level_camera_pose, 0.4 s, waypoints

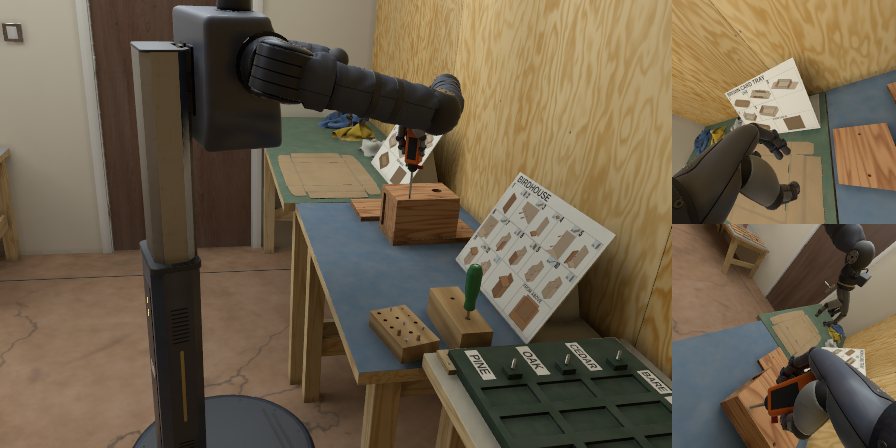R 231 432 1571, 6 100 7, -57 -2 82, 33, tips -4 18 121, 22 62 123, 6 71 124, -12 77 121, -28 68 109. L 94 434 1918, -5 100 -3, -74 -6 -67, 40, tips 15 -19 124, 24 -74 125, 7 -75 126, -10 -40 66, -22 -39 59. Base. Camera 723, 2 39 92, 100 -6 0
R558608643506600507443498582033t500500500i500500500m500500500r500500500l500500500 L523608730495600497426494433040t500500500i500500500m500500500r500500500l500500500 B500500500

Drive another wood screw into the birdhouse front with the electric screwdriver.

R558605643504600505445498584021t521539489i499489496m499490498r500495499 L524609730495600497426494433040
